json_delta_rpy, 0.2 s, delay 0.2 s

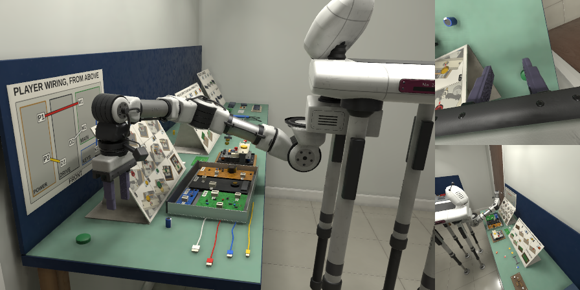R 678 417 934, -1 0 -100, 10 99 0, 47. Base. Camera 285 1098 1312, 20 -93 -30, -97 -22 2

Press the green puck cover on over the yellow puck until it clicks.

{"arm": {"position": {"x": 27.4, "y": 6.8, "z": -22.4}, "rotation": {"roll": 0.1, "pitch": 0.2, "yaw": -0.3}}}
